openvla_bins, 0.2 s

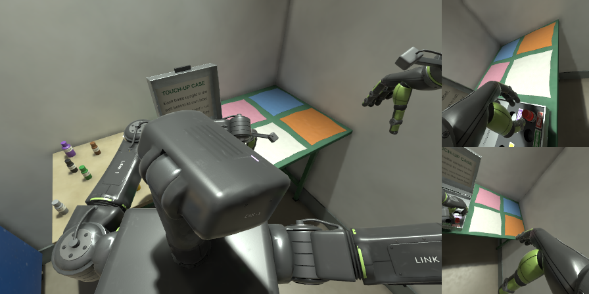R 398 -81 526, 1 74 68, 1 -68 74, 96, tips 15 -12 123, 21 106 124, 4 106 125, -13 107 122, -28 104 102. L 114 16 843, 4 72 70, -33 67 -67, 34, tips 15 -22 124, 24 -71 125, 6 -71 125, -10 -40 66, -21 -39 59. Base. Camera 1497, -1 -73 -68

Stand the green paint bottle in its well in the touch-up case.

128 128 128 128 128 128 255 128 128 128 128 128 128 128 128 128 128 128 128 128 128 128 119 124 123 128 128 128 90 128 128 128 128 128 128 128 128 128 128 128 128 128 128 128 128 128 128
